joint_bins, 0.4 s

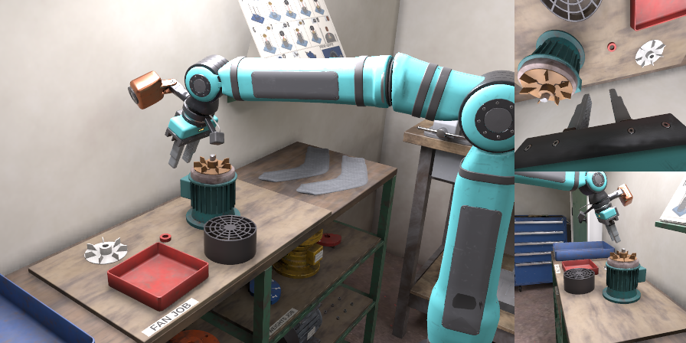R joints -12 -5 101 -7 60 16, 689 106 203, 42 -1 -91, 4 100 0, 34. Camera -101 936 654, 52 -76 -39, -82 -58 2

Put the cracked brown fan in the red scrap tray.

156 123 126 145 133 90 78
